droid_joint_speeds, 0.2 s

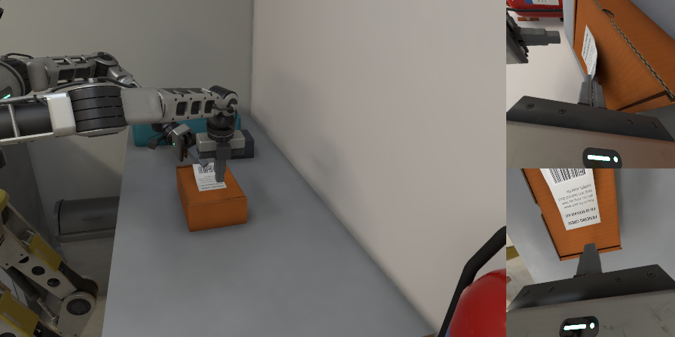R joints 98 5 -110 48 116 -77 -57, 575 -32 136, -1 14 -99, 100 9 0, 0. L joints 89 51 -116 101 -26 0 4, 545 109 110, 56 -70 -44, -5 50 -86, 0. Torso joints 391. Base. Camera 468 -862 562, 21 88 -43, 98 -21 3

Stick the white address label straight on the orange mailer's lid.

[-0.01, -0.01, 0.00, -0.02, 0.00, 0.00, -0.01, 1.00, -0.31, -0.03, 0.21, -0.11, -0.08, 0.01, -0.09, 1.00, 0.000, 0.000, 0.000, 0.00]
